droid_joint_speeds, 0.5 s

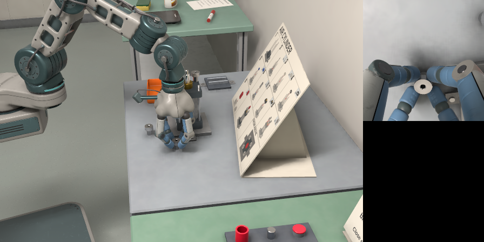R joints 43 1 29 96 0 55 -64, 480 -400 30, 0 0 -100, 94 35 0, 22, tips 0 -20 158, 20 0 158, 0 21 158, -22 0 158. Torso joints 525. Base. Camera 98 -1490 767, 30 81 -51, 93 -37 -4

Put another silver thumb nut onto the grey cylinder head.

[0.00, 0.00, -0.05, -0.03, 0.00, 0.08, 0.02, 0.98, 0.000, 0.021, -0.012, -0.034, 0.000, -0.020, 0.000, -0.032, -0.019, 0.032, 0.000, -0.019, 0.000, 0.000, 0.000, 0.000]
